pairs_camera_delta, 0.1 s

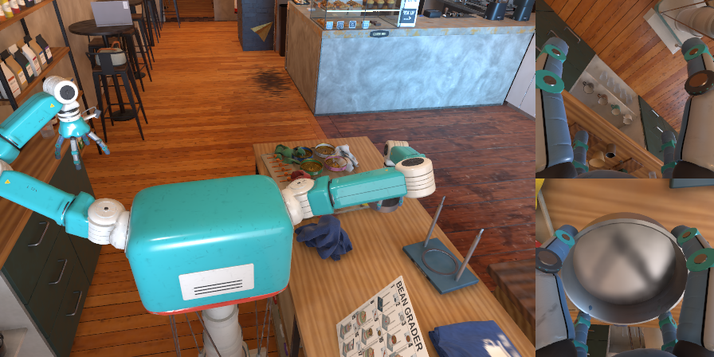R 446 74 1364, -2 81 59, -50 50 -70, 112, tips 0 -63 125, 62 0 124, 0 62 124, -63 0 124. L -590 -79 1129, -2 81 59, 98 -11 18, 126, tips 0 73 123, 73 0 123, 0 -73 123, -73 0 123. Base. Camera 1073, 2 -81 -59

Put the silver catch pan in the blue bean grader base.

R: position x=+35 y=-4 z=-41 rotation rx=+0.0 ry=-0.4 rz=-0.3 grip=-15 thumb thumb_x=+0 thumb_y=+40 thumb_z=-2 index index_x=-59 index_y=-1 index_z=-11 middle middle_x=+0 middle_y=-58 middle_z=-11 ring ring_x=+59 ring_y=-1 ring_z=-11 | L: position x=+0 y=+0 z=+0 rotation rx=-0.1 ry=+0.0 rz=+0.0 | base forward=+0 left=+0 turn_left=+0.0
